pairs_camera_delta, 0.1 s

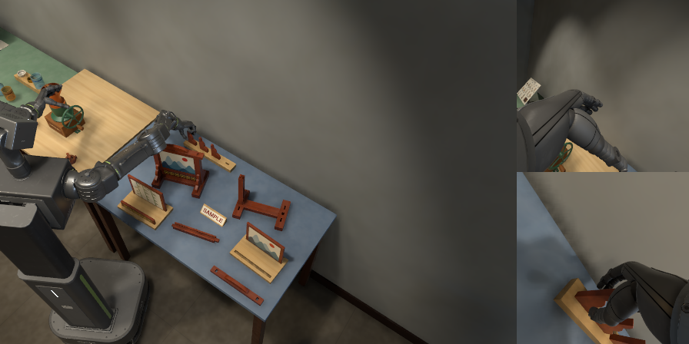R -344 -182 2163, 27 73 63, 57 -65 50, 31, tips 13 18 104, 20 61 105, 5 61 105, -8 34 56, -18 32 50. L -776 -299 1711, 71 -11 70, 42 86 -29, 81, tips 13 10 103, 18 -89 104, 3 -89 105, -11 -90 102, -24 -88 86. Base. Camera 2523, 4 -59 -81

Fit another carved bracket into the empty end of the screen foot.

R: position x=+1 y=+7 z=+8 rotation rx=+0.3 ry=-0.1 rz=-0.3 grip=+1 thumb thumb_x=+0 thumb_y=+0 thumb_z=+0 index index_x=+0 index_y=+1 index_z=-1 middle middle_x=+0 middle_y=+0 middle_z=+0 little little_x=+0 little_y=+0 little_z=-1 | L: rotation rx=+0.0 ry=+0.0 rz=+0.0 | base forward=+0 left=+0 turn_left=+0.0
